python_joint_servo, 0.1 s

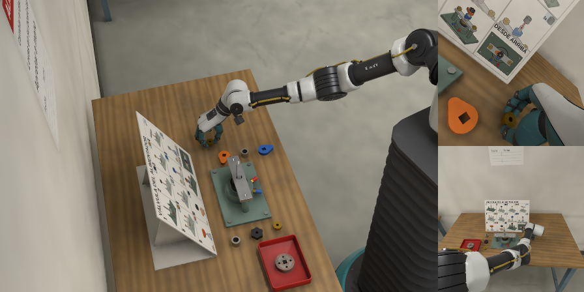R joints 29 38 42 44 -44 -18, 490 -608 18, 0 0 -100, 97 -26 0, 18, tips 16 33 123, 24 65 125, 6 65 124, -10 40 64, -21 39 57. Torso joints 447. Base. Camera 1062 681 1562, -28 -61 -74, -88 48 -5
arm.servo_j([0.506, 0.669, 0.741, 0.771, -0.759, -0.320])
arm.gripper.move(0.018)
arm.move_thumb(0.016, 0.033, 0.123)
arm.move_index(0.024, 0.065, 0.125)
arm.move_middle(0.006, 0.065, 0.124)
arm.move_ring(-0.010, 0.040, 0.064)
arm.move_little(-0.021, 0.039, 0.057)
torso.move(0.447)
base.move(0.000, 0.000, 0.000)

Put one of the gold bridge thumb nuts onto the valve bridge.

arm.servo_j([0.463, 0.693, 0.833, 0.772, -0.803, -0.271])
arm.gripper.move(0.003)
arm.move_thumb(0.018, 0.058, 0.112)
arm.move_index(0.021, 0.049, 0.120)
arm.move_middle(0.005, 0.051, 0.119)
arm.move_ring(-0.010, 0.040, 0.061)
arm.move_little(-0.020, 0.040, 0.055)
